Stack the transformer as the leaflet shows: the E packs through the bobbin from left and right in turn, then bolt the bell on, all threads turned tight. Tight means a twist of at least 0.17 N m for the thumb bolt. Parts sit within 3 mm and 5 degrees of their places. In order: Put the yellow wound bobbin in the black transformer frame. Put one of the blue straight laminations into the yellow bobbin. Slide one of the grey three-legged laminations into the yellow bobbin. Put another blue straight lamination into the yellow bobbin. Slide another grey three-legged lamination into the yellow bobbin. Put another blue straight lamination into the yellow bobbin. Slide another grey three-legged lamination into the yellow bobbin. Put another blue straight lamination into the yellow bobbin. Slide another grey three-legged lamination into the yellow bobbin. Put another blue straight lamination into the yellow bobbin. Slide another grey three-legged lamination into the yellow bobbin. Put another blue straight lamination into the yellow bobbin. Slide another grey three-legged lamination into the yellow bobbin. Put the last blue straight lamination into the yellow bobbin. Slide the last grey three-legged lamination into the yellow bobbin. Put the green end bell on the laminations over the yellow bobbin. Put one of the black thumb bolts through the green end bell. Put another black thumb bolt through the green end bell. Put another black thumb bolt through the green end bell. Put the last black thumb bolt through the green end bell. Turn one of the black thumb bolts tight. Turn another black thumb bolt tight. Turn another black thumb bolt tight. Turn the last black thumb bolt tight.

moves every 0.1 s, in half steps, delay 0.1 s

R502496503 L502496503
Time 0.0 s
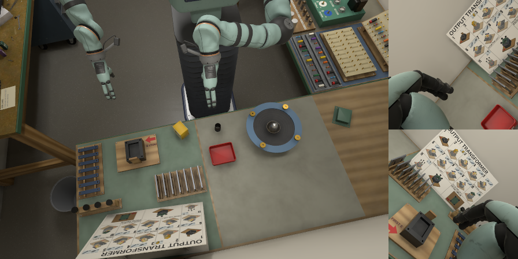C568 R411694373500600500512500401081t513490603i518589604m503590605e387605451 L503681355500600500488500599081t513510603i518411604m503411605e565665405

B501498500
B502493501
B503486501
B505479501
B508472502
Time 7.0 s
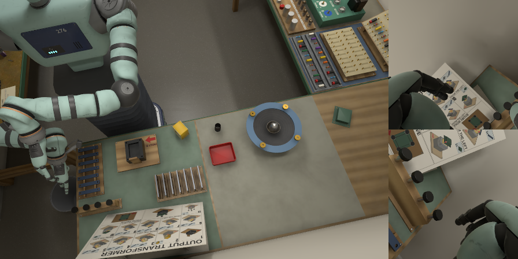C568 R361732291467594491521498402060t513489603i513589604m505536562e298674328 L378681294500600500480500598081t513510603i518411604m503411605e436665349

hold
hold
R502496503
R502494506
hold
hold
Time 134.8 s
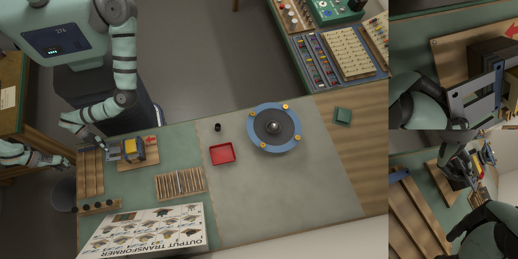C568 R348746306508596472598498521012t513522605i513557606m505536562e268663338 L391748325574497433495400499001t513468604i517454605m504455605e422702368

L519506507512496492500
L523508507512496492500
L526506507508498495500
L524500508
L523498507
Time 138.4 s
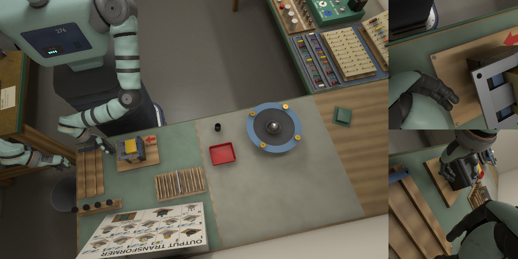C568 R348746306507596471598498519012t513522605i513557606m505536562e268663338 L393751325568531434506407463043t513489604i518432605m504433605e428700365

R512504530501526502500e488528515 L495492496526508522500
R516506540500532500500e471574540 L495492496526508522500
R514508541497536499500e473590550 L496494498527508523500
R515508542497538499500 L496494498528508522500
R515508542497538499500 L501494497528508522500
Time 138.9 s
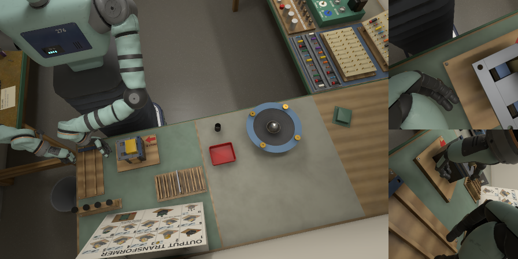C568 R351749315498595470600499491012t513522605i513557606m505536562e264674345 L390751324553561441521423440044t513489604i518432605m504433605e434698363

R518508543498538501500 L505494497526508522500
R519510545498538501500 L508494497527508523500
R517510546497536499500 L512494500527508523500
R516508544497536499500 L513494501526508522500
R515508542498538501500 L513494501528508522500
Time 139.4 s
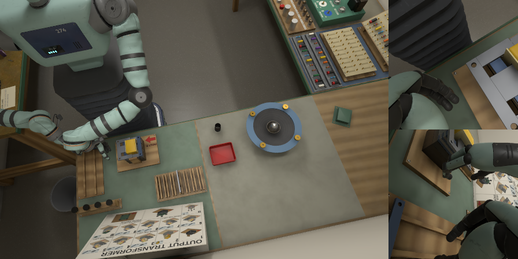C568 R355752327488595471590499457012t513522605i513557606m505536562e266696357 L391751323533584457530448420044t513489604i518432605m504433605e439697363

R513510539498538501500 L514496500528508522500
R512510530497536502500 L514496500527508523500
R510512522497536502500 L515496502527506523500
R507512515498536501500e542544540 L515496502526508522500
R504512507498536501500e541536535 L514496500526508522500
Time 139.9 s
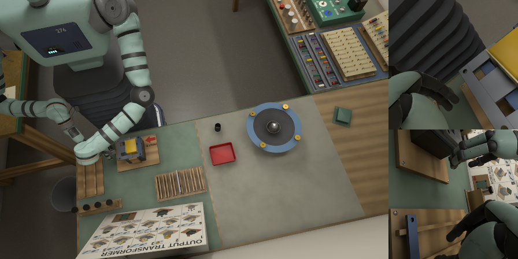C568 R357755335477595476569498427012t513522605i513557606m505536562e276713371 L394751324510598481531478408044t513489604i518432605m504433605e441696363

R502514503498536501500 L513498499527508521500
R501514502498536501500 L513498501520506516500
R501512502498536501500 L514496503511504510500
R503510501498536501500 L523496507505502504500
R503510501498536501500 L530498509
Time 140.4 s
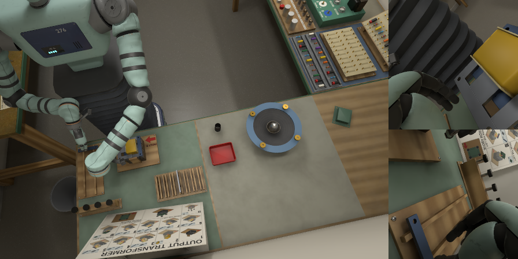C568 R357759335471594484543498410012t513522605i513557606m505536562e288723382 L397751324495600499528500404044t513489604i518432605m504433605e439694361

R501508502498528501500e537514521 L530498509
R501506502498518501500 L529498508
R501502502498510501500 L519498504
L511498502
hold
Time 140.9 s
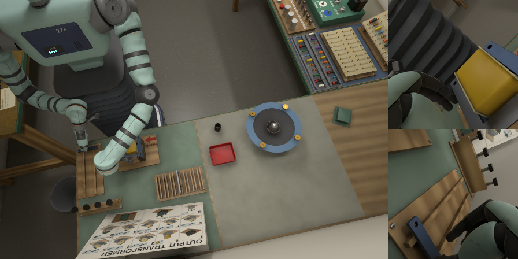C568 R358762335467594491521498402012t513522605i513557606m505536562e297726388 L404751325495600499527500404044t512489604i518432605m504433605e446694363

hold
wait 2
R500498500
hold
hold
R498504501 L502496503
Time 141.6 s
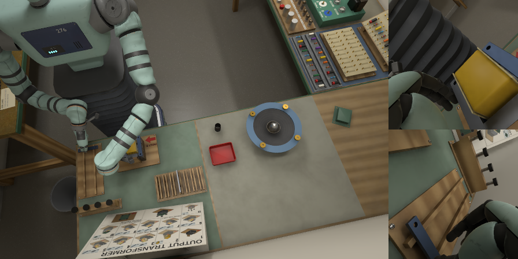C568 R358762335467594490521497402012t513522605i513557606m505536562e297726388 L405751325495600499527500404044t512489604i518432605m504433605e446694363

R498514501 L505496504
R499522503
R501524502t500504500i500496500
R500518500t500506500i500494500
R498508501t500506500i500494500
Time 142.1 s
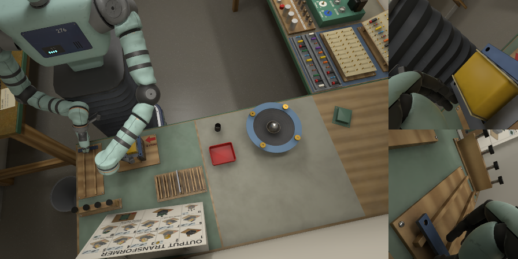C568 R358767335467594490521497402011t513522605i513556606m505536562e297726388 L405751326495600499527500404044t512489604i518432605m504433605e447694364

Rt500506500i500493500 L493492500
Rt500502499i500497499 L485488498499502498500
R501498502t501506498i501493497m500500499 L484482489493506493500
Rt501508497i501492497m500500497 L486478478486512485500t500497500i500503500m500502500
Rt501509498i501492498 L492472465483516480500t500491500i500509500m500508500
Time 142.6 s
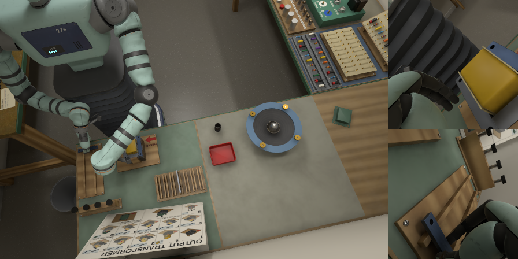C568 R358768335467594490521497402005t512526605i513551606m505536562e297726387 L403749324497600497525498403044t512489604i518432605m504433605e445693362

Rm500500497 L499468453480518477500t500488500i500512500m500511500
R499494503m500500497 L504468450479520478500t500489500i500511500m500511500
R499488503 L512472452479520478500t500498500i500502500m500502500e476464477
R499472503 L526478459480520477500t500497500i500502500m500501500
R501456502500498500500m500500497e499500498 L540484470482522479500t500501500i500502500m500501500
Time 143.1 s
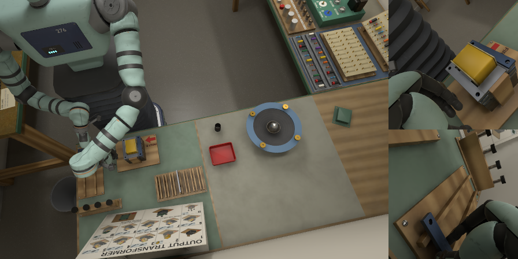C568 R357767335467594490521497402004t513527605i513551606m505537558e297726388 L404741311515596477505476403020t513477604i518444605m504444605e437684355

R504454502500492500500 L555492479483524477500t500497500i500504500m500504500
R509460504500486500500 L566500484483524477500t500496500m500504500
R518468505500476500500 L572504490484524479500t500499500i500501500m500499500
R529474508501468502500 L573504492487526480500t500496499i500503499m500501500
R535474511499464503500 L575504490489526479500t500499500i500501500m500502500
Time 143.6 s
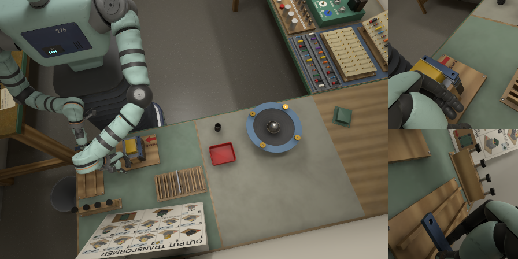C568 R359757335469594487532498405004t513527605i513551606m505537555e295725386 L420740303527586458477463410015t513475604i518447605m504447605e444683356

R537472510500464500500e495486458 L576506492489526479500t500498500i500501500m500501500
R539472509500464500500e497484454 L576506492489526479500t501495499i500503499m500501499
R540472510500464500500e502484458 L575504490490528478500t500500501i500500501m500501500
R540472510500464500500e505484459 L575506490493528478500t500499500i500501500
R539470509502466499500e506484458 L575506490493528478500t500496499i500502499m500502500
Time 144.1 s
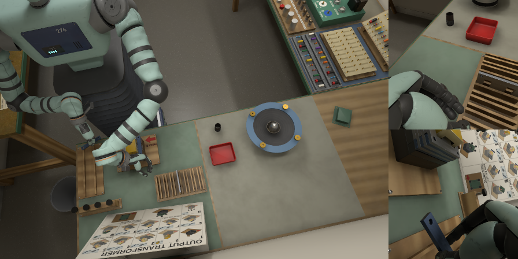C568 R369751337473594477560498420004t513527605i513551606m505537555e295722375 L439742300530576443451462422010t513471604i518450604m504448604e457686362

R539472509502466499500e508482457 L575504490493528478500t500501500i500499500m500500501
R539474509500464500500 L575504490496528479500
R539478509500464500500 L568506492496528479500
R539484509501464502500 L558506494496528479500
R538490507500464500500 L543506496499528479500
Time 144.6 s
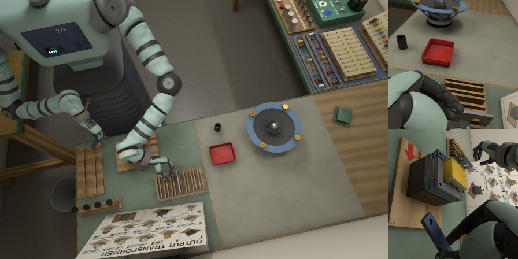C568 R381744339482594470583498445004t513527605i513551606m505537555e297717364 L460744296528567431424471441011t513472604i518449605m504448606e468685369

R538496507502464499500 L529510498500528478500
R539500509502464499500 L516512499500530478500
R539504509500464500500 L507514500502530480500
R539504509500464500500 L502512503502526480500
R538504507502464499500 L499510503503524482500
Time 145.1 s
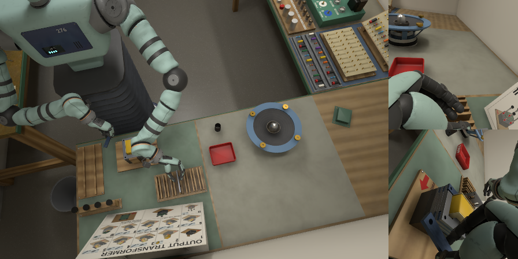C568 R393744340493594465598500480004t513527605i513551606m505537555e301710353 L469748294519562424406490468012t513473604i518448605m504448606e473684372

R536504508502464499500 L499506503502516489500
R533504507502466499500 L501500502501506494500
R522502505500470500500 L498498501
R511500502500474500500
R504498502502484499500
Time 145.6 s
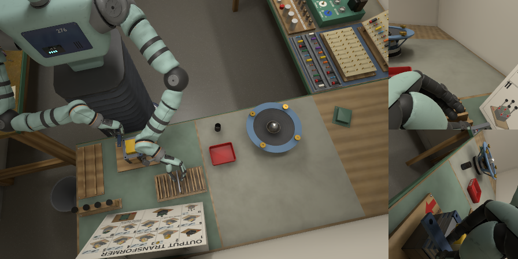C568 R403746342504594465599500513004t513527605i513551606m505537555e306703344 L469750294516562423402500480012t513473604i518448605m504448606e474684373

hold
R498496501
L499496503
hold
hold
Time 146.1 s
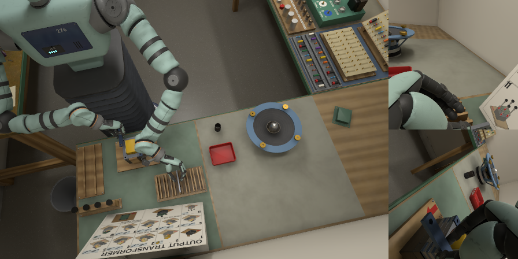C568 R404746342507594467598500520004t513527605i513551606m505537555e306701342 L469750294516562423402500480012t513473604i518448605m504448606e474684373

L497496502
R497498502 L496496500
hold
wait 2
R502500499t501512496i502488496m500501499 L499504503
R506502494501500497500t501515495i502485494 L499512503
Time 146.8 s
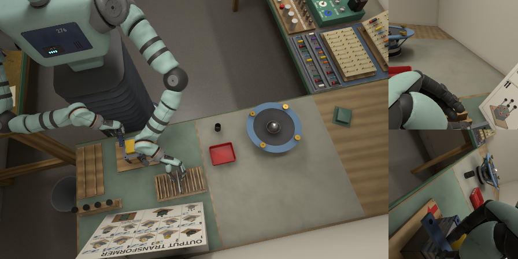C568 R404746342507594467598499520004t513527605i513551606m505537555e306701343 L469750294516562423402500480012t513473604i518448605m504448606e473684372

R510506489501500494500m500501499 L498520501
R513508487501500494500t501512496i502488496 L498526501t500498500i500503500m500504499
R509504492t500504499i500496499 L497524502t500496500i500505500m500506499
R502500496501500497500t500499500i500501500m500499500 L497518502498500501500t500496500i500505500
Rt500499500i500502500 L497508502t500496500i500505500m500505500
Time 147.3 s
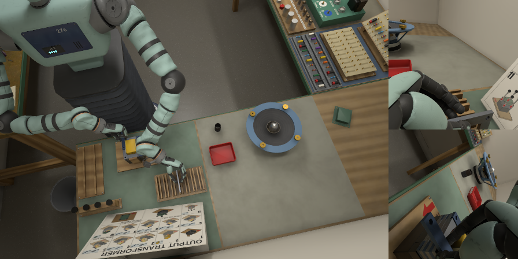C568 R407748339510594468598496520005t512527605i513551606m505538554e308701343 L469757294516562423402500480008t513471604i518451605m504451605e470688372

Rt500498500i500502500 L499500503t500496500i500505500m500502500
Rt500498500i499503500 Lt500499500i500503500m499500500
R499498503t500495500i499506500m500500502 Lt500494498i500504498m500502499
R498498508t501497500 Lt501489495i499507496m500504497
R496496519i500503500m500500506 Lt501487495i499508496
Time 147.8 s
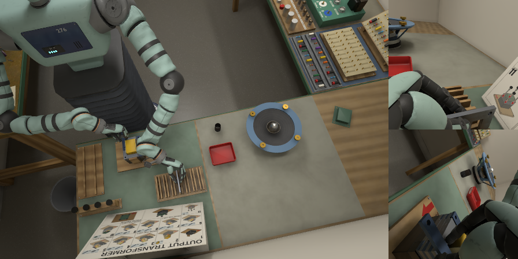C568 R407748339511594468598495520010t512523605i512555606m505537554e307701343 L469758294516561422402500480003t513469605i518455606m503453605e470689372

R490496540i501500500m500500504 Lt501487495i499509496m500505498
R485496555m500500503 L498494501
R479498553m500500502 L498486501
R476500544m500500502 L498474501
R473504524m500500502 L498458501
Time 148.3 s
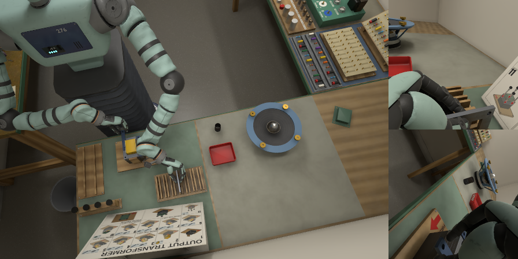C568 R404748349511594468598495520013t513521605i513558606m505537560e305706347 L469757294516561422402500480001t513468604i517455605m503454605e470688372

R475506506m500500502 L497442502
R484504494t500501500 L499432503
R496500486 L499430503
R504496476 L498442501500500500500
R507496467 L498460501
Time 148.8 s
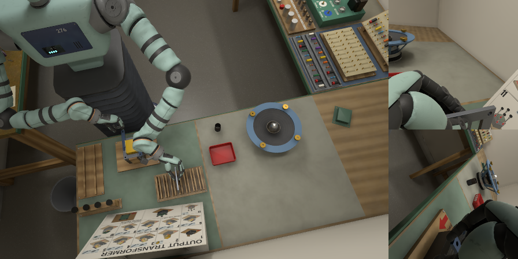C568 R400749351511594468598495520012t513522605i513557606m505536562e300706349 L469744294516561422402500480001t513468604i517455605m503454605e477680373

R507496467 L498478501
R504496473
R502496485 L498496501
R501498490
hold
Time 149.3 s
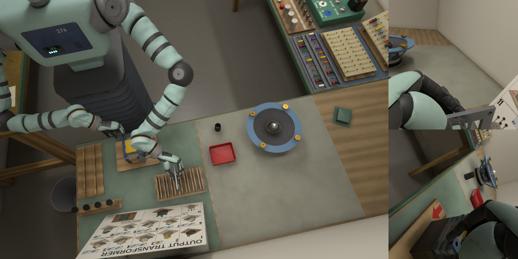C568 R401749343511594468598495520012t513522605i513557606m505536562e302703345 L469738294515561423402500480001t513468604i517455605m503454605e479678374

hold
hold
R499496498 L495496508491500508500
R500496496 L492498517484500515500
R500498496 L487498527480502520500
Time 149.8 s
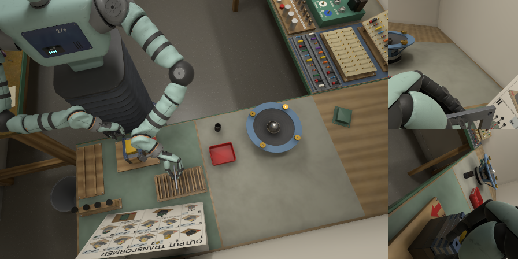C568 R402749341511594468598495520012t513522605i513557606m505536562e302702344 L468738295513558420402494480001t513468604i517455605m503454605e479678374

L482500535476502525500
L480500539477502527500
R498496501500502500500t499498499i499501499 L480500539478502528500
R497496502502508499500t500492499i499508499 L480502539478502528500
R493496504503518498500t500489500i499513499 L480502539481504529500
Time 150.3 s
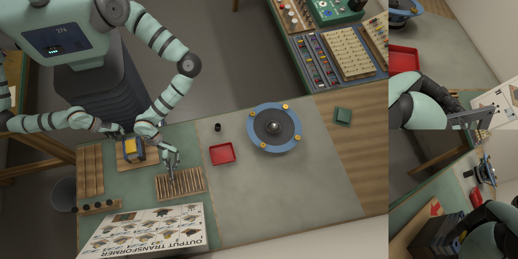C568 R402749341511594468598495518013t513522604i513557605m505537562e302702344 L463738304499541409407466486001t513468604i517455605m503454605e486680384

R488496508505526497500t500491500i499514499 L477502538481506529500
R486494511505532497500i499511499 L478500540482504531500
R483494514505536497500i500502500e494534539 L480500539484504531500
R481494515505536497500i500497501 L480502539486506530500
R481494515507534496500 L479502537487508532500t501488496m501506497
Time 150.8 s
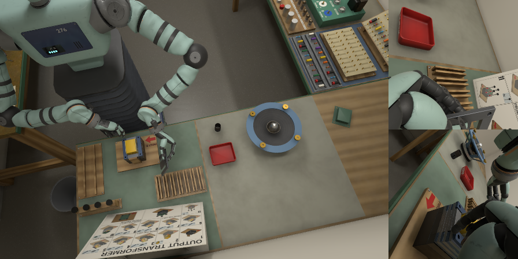C568 R399749343505595471599493493030t513512604i512572604m505537562e300710352 L458739313487525404419442496001t513468604i517455605m503454605e492680394

R480494513507534496500 L479502537488508534500
R480494513505536497500 L479504535490508533500
R480494510506536498500 L478506533493508533500
R483494504506534498500 L479508530495508534500
R485496498505534497500 L478508526497510533500i500507497
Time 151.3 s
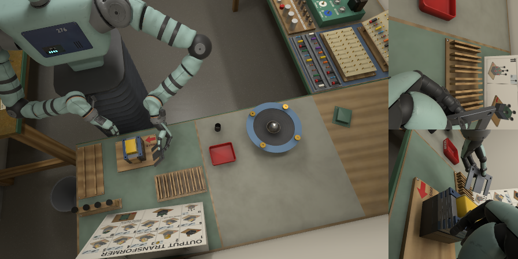C568 R393748346498597477590491457028t513511604i512568605m505537562e300719366 L452741324474507404444417509001t512469604i517456605m504454605e496680404

R487496487505536497500 L480510525500510533500
R489496476505534497500 L478510526501510535500
R491496468505534497500e522508517 L480510525503510534500
R492496465505534497500 L480510525506512532500
R492496462505534497500 L480510525510512531500
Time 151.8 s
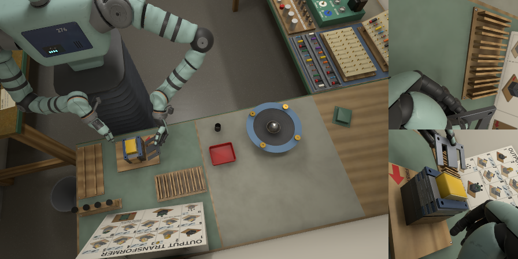C568 R391747341495599484572492431028t513511604i512568605m505537562e304724375 L447744330465499406472405512001t512469604i518456605m504454605e497679411

R493496459505536497500 L479508523512512530500
R493494459507536496500 L483506518512512530500
R492494462507534496500 L488504515513512527500
R494496464505534497500 L492500510509508518500
R493498467505534497500e537498502 L495496503504504507500t502487495i499506498
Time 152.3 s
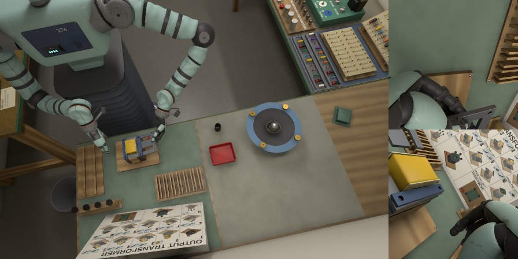C568 R389747329494600493542496409028t513511604i512568605m505537562e314725380 L442747336454498411503400501001t512469604i518456605m504454605e499678416

R494496475503530498500e533498503
R496496486503526498500e530498507 L498496501500500500500
R497496495e519498507 L498496501
R498496501500504500500e507500503
R497498502
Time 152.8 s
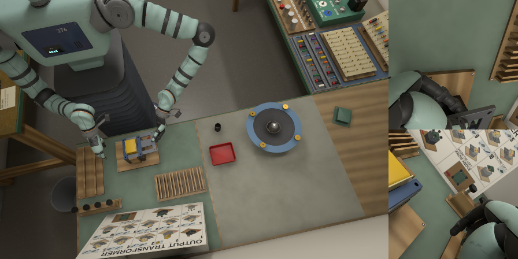C568 R389747324495600498522499402028t513511604i512568605m505537562e322725381 L442747336454498411505400500001t513468604i518455605m504454605e499678416

hold
hold
hold
L494500502499500503500
L488504500498500504500
L483506499497500507500
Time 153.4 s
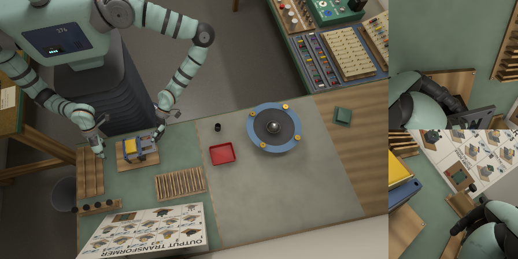C568 R388747324495600498521499402028t513511604i512568605m505537562e322725381 L441748336454497411506400500001t513468604i518455605m504454605e499679416

L479508497495502508500
L479508497497502507500
L478504500498500504500t503487496i499507497m500507496
L480500498
L482498497
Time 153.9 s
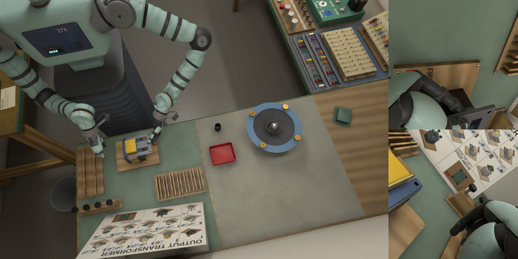C568 R388747324495600498521499402028t513511604i512568605m505537562e322725381 L436750335453492412511401503001t513468604i518455605m504454605e496686418

L480496498
L477496498
L480496498
L486496500
L493496500
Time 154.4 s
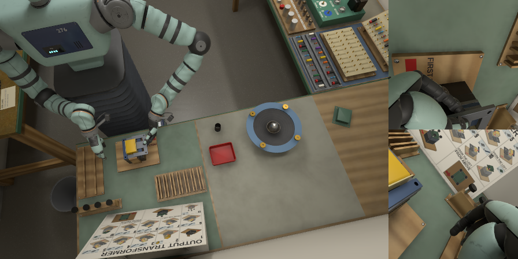C568 R388747324495600498521499402028t513511604i512568605m505537562e322725381 L432750334454492412511401503001t513468604i518455605m504454605e495687415

L496496500
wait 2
Lt501490497i500505498m500505498
Lt500497499i500502499m500502499
Lt500501500i500499500m500499500
Lt500501500i500499500m500499500
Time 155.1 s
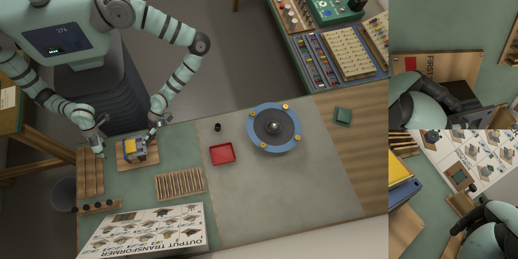C568 R388747324495600498521499402028t513511604i512568605m505537562e322725381 L431750334453492412511401503001t513468605i518455605m504454605e494687414

Lt500502500i500498500m500498500
L498496501t500502500i500498500m500498500
L502496503t500505500i500494500m500494500
L509496504t500506500i500492500m500491500
L520498506m500494500
L529498508501500502500
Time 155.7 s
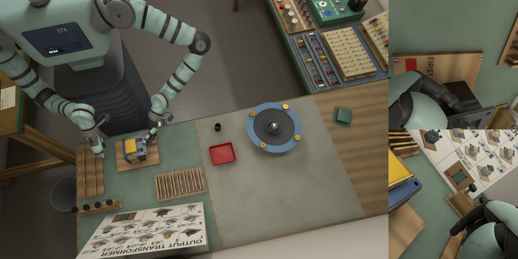C568 R388747324495600498521499402028t513511604i512568605m505537562e322725381 L432750334453492412511401503014t513474605i518448605m504447605e495687415

L530496507502502503500
L528496506503506505500t500502500i500498500m500499500
L517496504510512512500t500508500i500493500m500493500
L508498502517516520500t500512500i500488500m500488500
L506496498520518520500
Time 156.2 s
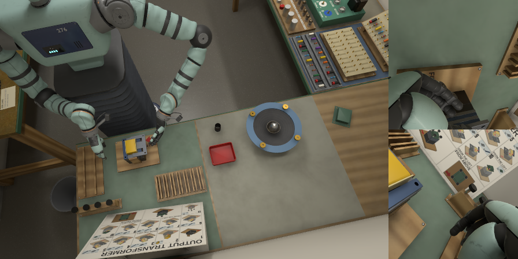C568 R388747324495600498521499402028t513511604i512568605m505537562e322725381 L439750335451493413515401499021t513477605i518444605m504443605e496685421

L508494497523520518500e501496490
L509494499527520516500e504488476
L507496500527520513500
L506494498529520508500
L508494497529518505500
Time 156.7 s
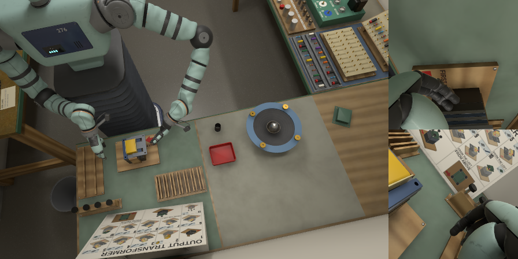C568 R388747324495600498521499402028t513511604i512568605m505537562e322725381 L442750335435503424531409470044t513488605i518432605m504432605e497683417

L508494497532516501500
L505494497532516498500
L505492497533516496500
L505492497533514493500
L503494498533512488500
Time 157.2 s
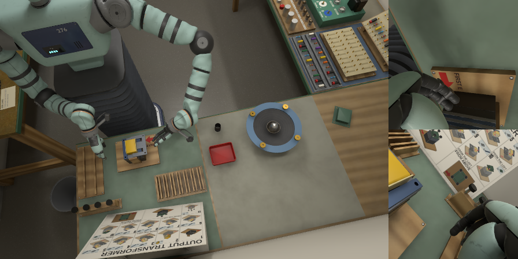C568 R388747324495600498521499402028t513511604i512568605m505537562e322725381 L444750335425521437526422443044t513489605i518432605m504432605e497676404

L503494498532510487500
L501492497533508484500
L496492498531506482500
L493492497530504481500
L491494496528504477500
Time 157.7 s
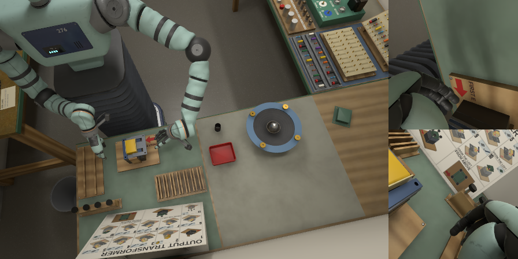C568 R388747324495600498521499402028t513511604i512568605m505537562e322725381 L445750334424550457510444418044t513489605i518432605m504432605e494670391

L489494498527502476500
L489494498527500476500
L486492497526498474500
L486492497523498473500
L487494499522496472500
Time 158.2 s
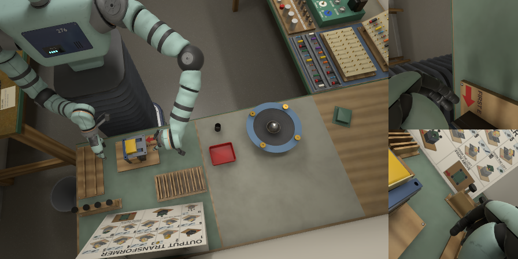C568 R388747324495600498521499402028t513511604i512568605m505537562e322725381 L444750333439575474499467406044t513489605i518432605m504432605e487665378

L487496499521494470500
L486494497519494471500
R501498502 L485494498518494469500
R516500506e508494486 L485496498517492468500
R533502510e513488473 L486496500516490469500
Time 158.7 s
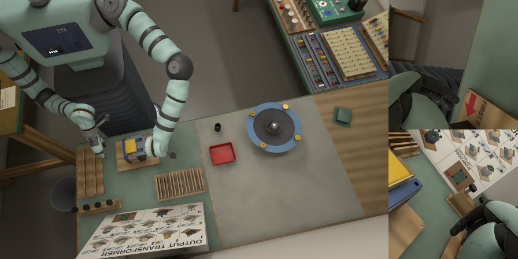C568 R389747324495600498521499402028t513511604i512568605m505537562e322725381 L441750333464592488498487401044t513489605i518432605m504432605e478663368

R547506510e521484463 L487496499514490470500
R555506512e526480459 L487496499512490471500
R545504511e523480462 L487496499509492477500
R531502508e516482469 L483496499504494488500
R519500507e511486476 L475496497501498494500
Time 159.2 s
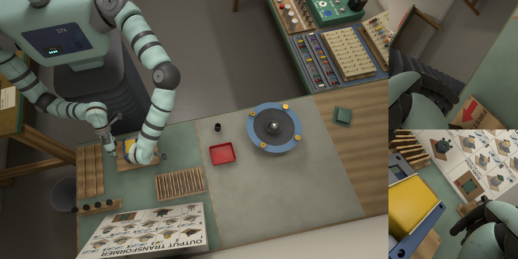C568 R400749326495600498521499402028t513511604i512568605m505537562e328720372 L439750332489599498505498400044t513489605i518432605m504432605e469662360

R513496506e508490483 L469496496
R508496505e505492485 L469496496
R505496504e502492485 L472496497
Re500492486 L479496497
L486498500
